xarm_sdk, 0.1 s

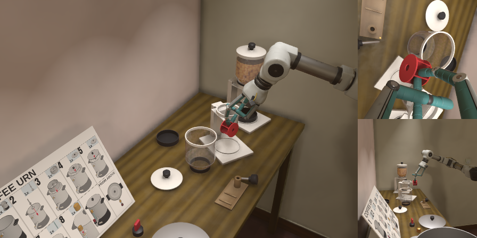R 446 -637 232, 42 -16 -90, 62 -67 41, 33, tips 0 53 155, 6 4 200, -6 4 200. Base. Camera 513 465 986, 9 -82 -56, -99 -11 -1
arm.set_servo_cartesian([445.9, -637.1, 232.2, 155.5, -10.2, 47.5])
arm.set_gripper_position(159)
arm.move_thumb(0.0, 53.1, 154.6)
arm.move_index(6.4, 4.3, 200.4)
arm.move_middle(-6.4, 4.0, 200.4)
base.move(0.0, 0.0, 0.0)

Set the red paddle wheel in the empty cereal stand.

arm.set_servo_cartesian([448.3, -695.9, 266.2, 154.5, -5.3, 41.1])
arm.set_gripper_position(140)
arm.move_thumb(0.0, 53.0, 154.6)
arm.move_index(2.6, 4.3, 199.4)
arm.move_middle(-2.7, 3.6, 199.3)
base.move(0.1, 0.0, 0.0)
